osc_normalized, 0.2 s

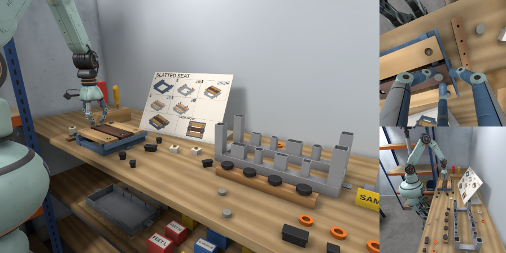R 379 196 83, 0 0 -100, 76 65 0, 30, tips 0 -24 147, 19 11 146, -20 12 146. Base. Camera -114 -726 354, 74 60 -30, 62 -78 -2

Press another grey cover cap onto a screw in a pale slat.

[-0.117, 0.230, -0.005, 0.000, -0.002, -0.025, 0.49, 0.000, 0.000, 0.000, 0.000, 0.000, 0.000, 0.000, 0.000, 0.000, 0.000, 0.000, 0.000]
